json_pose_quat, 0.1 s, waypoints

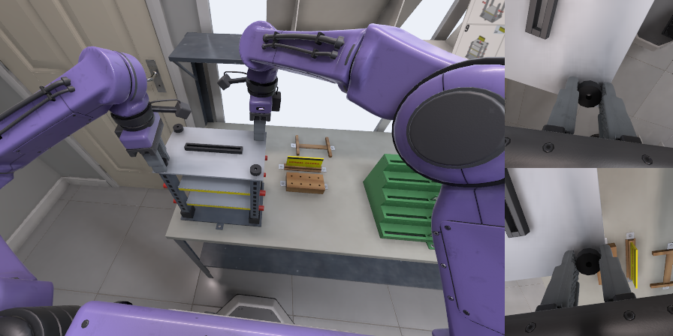R 544 30 287, -1 1 -100, 100 4 -1, 27. L 412 259 286, 0 0 -100, -98 -20 0, 26. Base. Head 6 52. Camera 125 8 654, 62 6 -78, 10 -99 0
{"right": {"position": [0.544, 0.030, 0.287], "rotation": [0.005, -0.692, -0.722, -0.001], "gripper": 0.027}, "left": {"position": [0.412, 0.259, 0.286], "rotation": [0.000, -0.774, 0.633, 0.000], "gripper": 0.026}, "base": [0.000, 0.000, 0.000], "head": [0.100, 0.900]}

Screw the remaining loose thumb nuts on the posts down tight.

{"right": {"rotation": [0.002, -0.797, -0.604, 0.001], "gripper": 0.000}, "left": {"position": [0.412, 0.258, 0.286], "rotation": [0.000, -0.665, 0.747, 0.000], "gripper": 0.000}, "head": [0.094, 0.887]}
